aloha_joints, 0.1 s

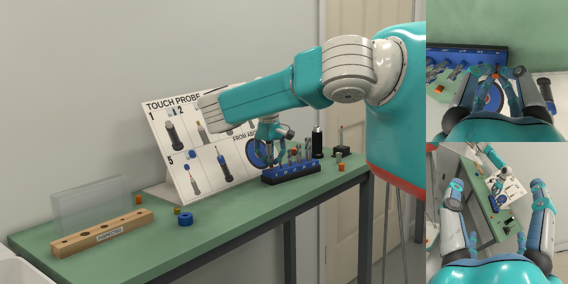R joints 16 37 20 117 -65 86 -122, 378 -258 310, 16 97 -17, 97 -19 -14, 126, tips 0 -73 123, 72 0 123, 0 72 123, -72 0 123. L joints 57 46 -54 85 68 -83 20, 538 251 68, 14 -6 -99, -90 41 -15, 9, tips 0 9 122, 12 0 123, 0 -13 123, -10 0 123. Torso joints 516. Base. Camera -744 698 493, 94 -21 -26, -23 -97 -6
[0.988, 0.811, -0.945, 1.487, 1.191, -1.444, 0.351, 0.07, 0.000, 0.009, 0.122, 0.012, 0.000, 0.123, 0.000, -0.013, 0.123, -0.010, 0.000, 0.123, 0.276, 0.652, 0.343, 2.035, -1.136, 1.495, -2.138, 1.00, 0.000, -0.073, 0.123, 0.072, 0.000, 0.123, 0.000, 0.072, 0.123, -0.072, 0.000, 0.123, 0.516, 0.000, 0.000, 0.000]

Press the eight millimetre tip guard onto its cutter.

[0.986, 0.810, -0.947, 1.486, 1.190, -1.443, 0.351, 0.10, 0.000, 0.012, 0.122, 0.015, 0.000, 0.123, 0.000, -0.016, 0.123, -0.013, 0.000, 0.123, 0.276, 0.652, 0.343, 2.035, -1.137, 1.495, -2.137, 1.00, 0.000, -0.073, 0.123, 0.072, 0.000, 0.123, 0.000, 0.072, 0.123, -0.072, 0.000, 0.123, 0.516, 0.000, 0.000, 0.000]
